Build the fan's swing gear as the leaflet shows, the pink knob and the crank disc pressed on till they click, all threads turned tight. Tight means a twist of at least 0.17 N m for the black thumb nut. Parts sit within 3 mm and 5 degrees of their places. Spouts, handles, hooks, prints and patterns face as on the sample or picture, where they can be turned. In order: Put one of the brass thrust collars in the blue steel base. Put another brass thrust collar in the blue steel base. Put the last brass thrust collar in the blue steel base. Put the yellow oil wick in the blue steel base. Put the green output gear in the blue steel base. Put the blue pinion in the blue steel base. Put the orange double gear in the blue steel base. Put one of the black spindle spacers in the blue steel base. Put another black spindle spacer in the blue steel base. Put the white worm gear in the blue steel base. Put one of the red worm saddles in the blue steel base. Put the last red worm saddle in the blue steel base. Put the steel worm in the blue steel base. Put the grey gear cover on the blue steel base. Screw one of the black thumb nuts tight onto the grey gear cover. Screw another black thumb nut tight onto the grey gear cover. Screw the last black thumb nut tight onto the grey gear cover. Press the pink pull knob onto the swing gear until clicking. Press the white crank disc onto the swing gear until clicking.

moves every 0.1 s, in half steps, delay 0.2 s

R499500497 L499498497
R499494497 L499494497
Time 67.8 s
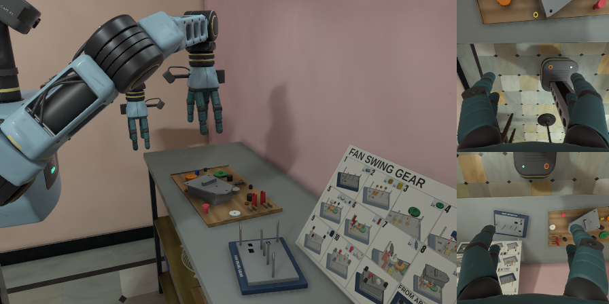C518 R484553472500600500468500595112t519434631i519566631m481566631r481434631e459508400 L425585546500600500532500405112t519566631i519434631m481434631r481566631e354548568

R499482497e501484503 L499482497e502482501
R497462497e499464502 L499462497e502464501
R497444497e499450502 L499444497e502448501
R497434497e498444504 L497432497e504442502
R497434497e498444504 L497434497e504442502
R499438497e498444504 L499438497e502442501
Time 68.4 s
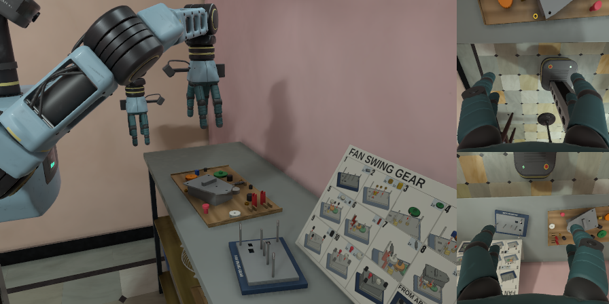C518 R484548472500600500468500595112t519434631i519566631m481566631r481434631e459504400 L425580546500600500532500405112t519566631i519434631m481434631r481566631e354544568

R499442497e501444503 L499442497e502442501
R499444497e502444501 L499442497e502442501
R499450497e503446499 L499450497e500444500
R497466497e503458499 L499466497e498456499
hold
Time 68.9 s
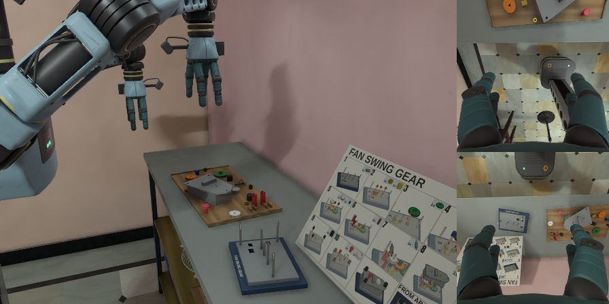C518 R484535472500600500468500595112t519434631i519566631m481566631r481434631e459492400 L425568546500600500532500405112t519566631i519434631m481434631r481566631e354533568

L499492497
R500496496
hold
hold
hold
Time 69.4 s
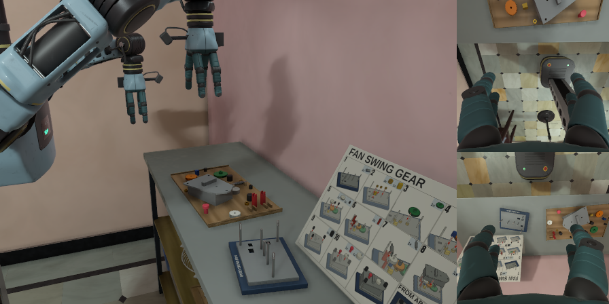C518 R484531472500600500468500595112t519434631i519566631m481566631r481434631e459487400 L425564546500600500532500405112t519566631i519434631m481434631r481566631e354527568

hold
R496500500503498503500
R487504505508494508500
R474510515516486518500e510510491
R459512523525478527500e515516485
R441510533538472539500e521522478
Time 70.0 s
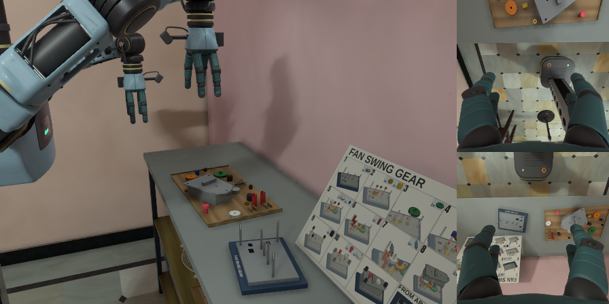C518 R483532473497600502466498594112t519434631i519566631m481566631r481434631e460487400 L425564547500600500532500405112t519566631i519434631m481434631r481566631e354527568

R427504542549466548500e526530472
R417490548562464556500e529538465
R410470554577464563500e532546457
R412442555591470567500e534554449
R423412549602480570500e534560443
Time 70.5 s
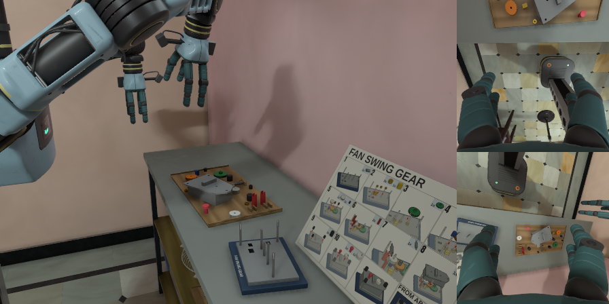C518 R470533481467590526454460579112t519434631i519566631m481566631r481434631e463491395 L425564546500600500532500405112t519566631i519434631m481434631r481566631e354527568

R445382539611492571500e531566435
R480356524615508571500e526570426
R523342503617528567500e519570419
R564342480613546561500e509570410
R599354454601564554500e498566401
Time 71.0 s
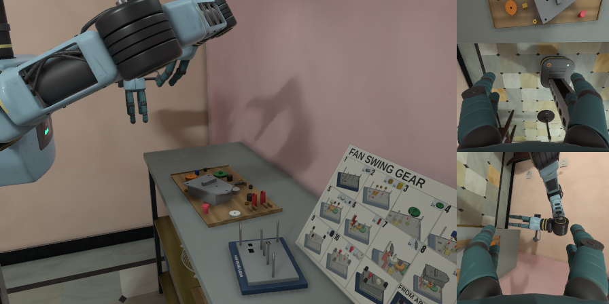C518 R457511492432531567481405524112t519434631i519566631m481566631r481434631e469502384 L425564546500600500532500405112t519566631i519434631m481434631r481566631e354527568

R625378431585580545500e485558395
R638412411564592537500e472554387
R640454396540598529500e458550383
R634504387511602520500e444546381
R625558381475600513500e429540383
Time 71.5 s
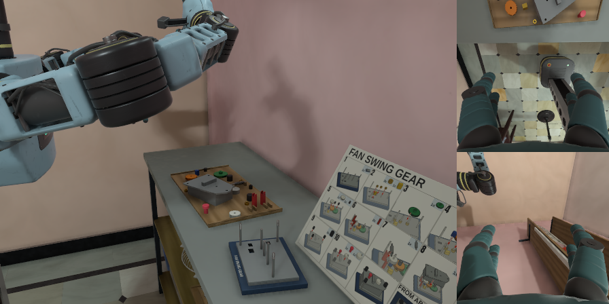C518 R475485484466466588507406466112t519434631i519566631m481566631r481434631e468514364 L425564546500600500532500405112t519566631i519434631m481434631r481566631e354527568

R610614380437590509500e419538392
R591654379409574508500e421536406
R574674373394554507500e430530427
R557674361387538509500e439522445
R542666346387528513500e445514456
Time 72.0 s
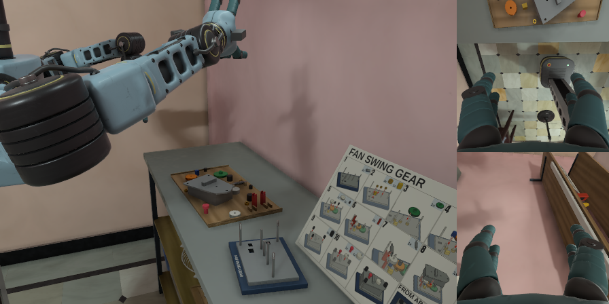C518 R504500459534488593495401489112t519434631i519566631m481566631r481434631e455522341 L425564546500600500532500405112t519566631i519434631m481434631r481566631e354527568

R526652330389520518500e453512464
R504636318395514525500e457510470
R482618310399508530500
R463598308407504533500
R447578314416500537500
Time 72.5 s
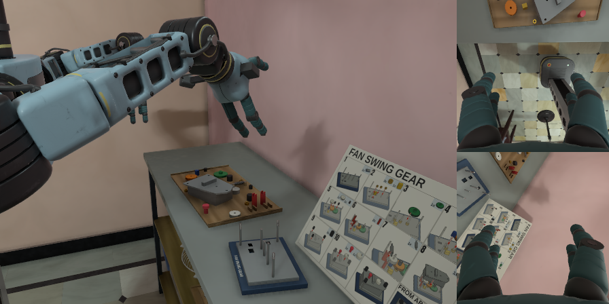C518 R511534427546556569508420559112t519434631i519566631m481566631r481434631e443526331 L425564546500600500532500405112t519566631i519434631m481434631r481566631e354527568

R434558324423496540500
R426540336431494542500
R424526352440492541500
R424514370448492538500
R430506388458494536500
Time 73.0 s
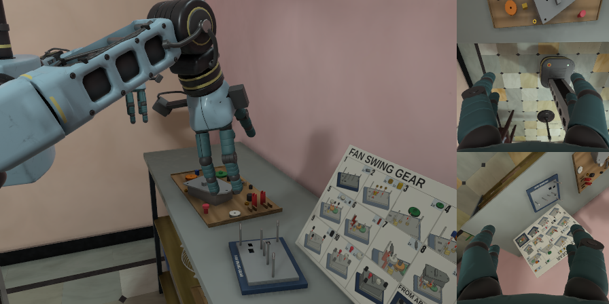C518 R499549391526592529520466592112t519434631i519566631m481566631r481434631e434527326 L425564546500600500532500405112t519566631i519434631m481434631r481566631e354527568

R438500409465494530500
R449496427473496525500
R460494447480498520500
R474494464485500513500
hold
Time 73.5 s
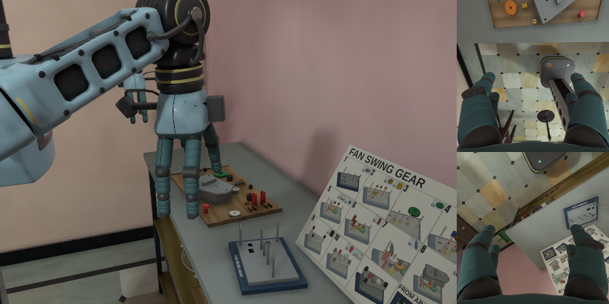C518 R486550370504600505519494598112t519434631i519566631m481566631r481434631e430527325 L425564546500600500532500405112t519566631i519434631m481434631r481566631e354527568

hold
hold
R498500499500500500500
hold
hold
B501502501
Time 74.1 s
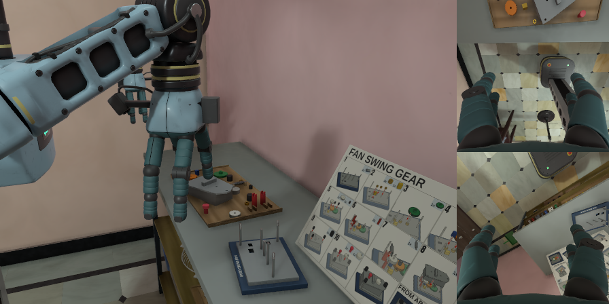C518 R484550367500600500519500598112t519434631i519566631m481566631r481434631e429527324 L425564546500600500532500405112t519566631i519434631m481434631r481566631e354527568

B504507503
B508516507
B512525511
B516534515
B520542519
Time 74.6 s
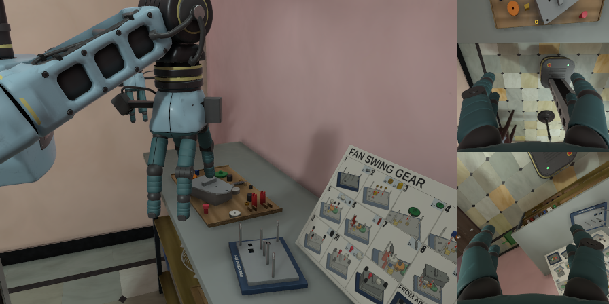C518 R485550370500600501519499598112t519434631i519566631m481566631r481434631e431527328 L424563549500600501533501406112t519566631i519434631m481434631r481566631e353527571

B523549522
B525554524
L497500501 B527558525
B528562527
B529564528
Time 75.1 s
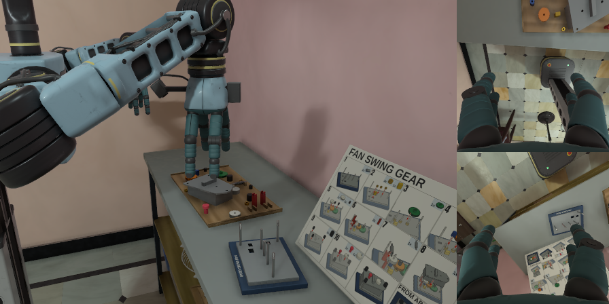C518 R491550400500600500512500599112t519434631i519566631m481566631r481434631e441527358 L420564575500600500539500408112t519566631i519434631m481434631r481566631e346527595

B529564529
B529563528
B528561527
B527557525
B525552523
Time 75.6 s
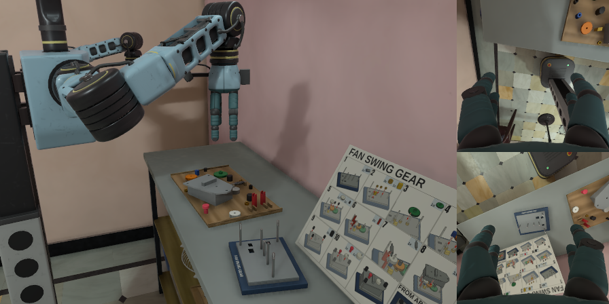C518 R498550454500600500501500600112t519434631i519566631m481566631r481434631e452527402 L407564620500600500549500413112t519566631i519434631m481434631r481566631e333527628

B522545521
R499500494 B518538518
B514531514
B511523510
B507513506
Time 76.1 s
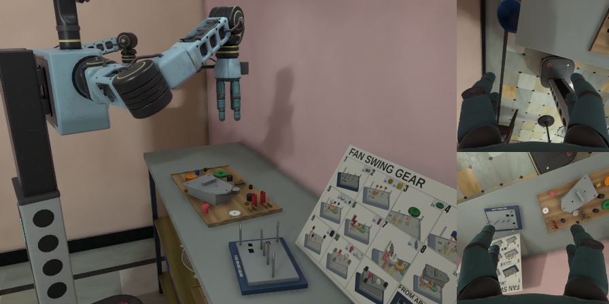C518 R499550494500600500493500600112t519434631i519566631m481566631r481434631e457527438 L395564652500600500556500417112t519566631i519434631m481434631r481566631e320527653

hold
hold
hold
hold
hold
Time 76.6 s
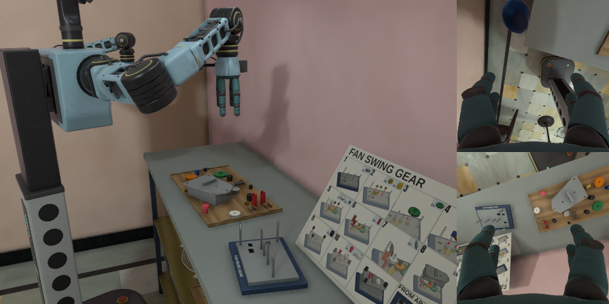C518 R498550503500600500491500600112t519434631i519566631m481566631r481434631e458527447 L391564658500600500558500418112t519566631i519434631m481434631r481566631e317527659

hold
hold
hold
hold
E496501
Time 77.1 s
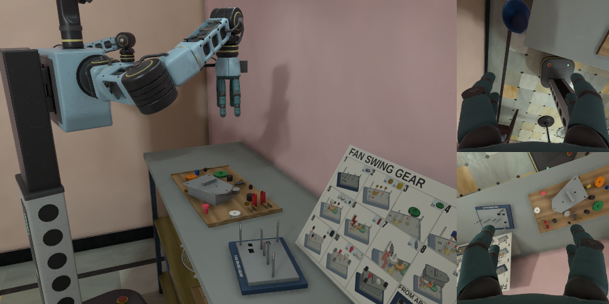C518 R498550503500600500491500600112t519434631i519566631m481566631r481434631e458527447 L391564659500600500558500418112t519566631i519434631m481434631r481566631e317527659

E478507
E448516
E413526
E385535
E369539
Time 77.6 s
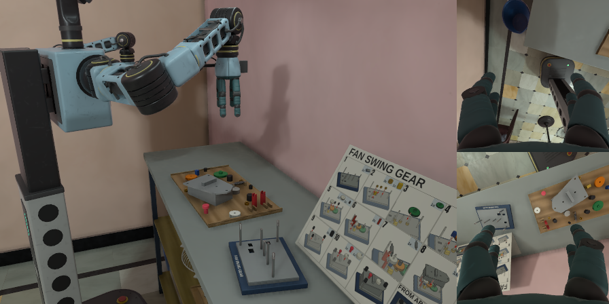C518 R498550503500600500491500600112t519434631i519566631m481566631r481434631e458527447 L391564658500600500558500418112t519566631i519434631m481434631r481566631e317527659

E370539
E386534
E416526
hold
hold
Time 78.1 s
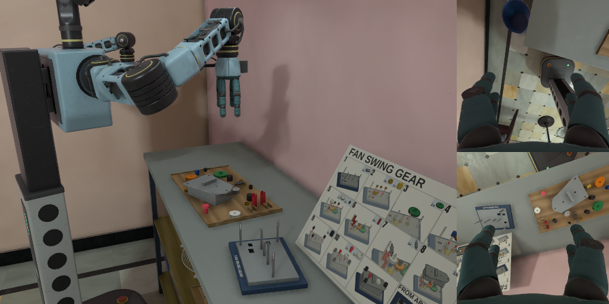C518 R498550503500600500491500600112t519434631i519566631m481566631r481434631e458527447 L391564658500600500558500418112t519566631i519434631m481434631r481566631e317527659

hold
hold
hold
hold
hold
hold
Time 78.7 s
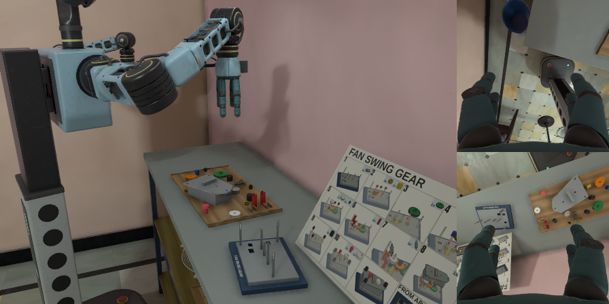C518 R498550503500600500491500600112t519434631i519566631m481566631r481434631e458527447 L391564658500600500558500418112t519566631i519434631m481434631r481566631e317527659

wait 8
Rt500509500i500491500m500491500r500509500
Rt500512500i500488500m500488500r500512500
Rt500511500i500489500m500489500r500511500
Rt500511500i500489500m500489500r500511500
Rt500511499i500489500m500489500r500511500
Rt500511495i500489497m500489497r500511497
Rt500512487i500489491m500489491r500511491
